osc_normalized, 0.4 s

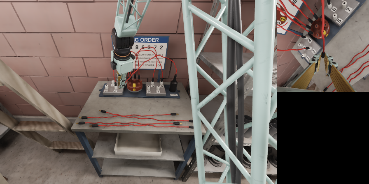R 758 166 168, 32 8 -94, -89 -33 -33, 15. Base. Head -12 37. Camera 65 192 612, 78 -17 -60, -21 -98 0

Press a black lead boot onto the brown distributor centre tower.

[0.008, -0.047, 0.085, -0.287, -0.166, 0.053, 1.00, 0.000, 0.000, 0.000, 0.000, 0.000]
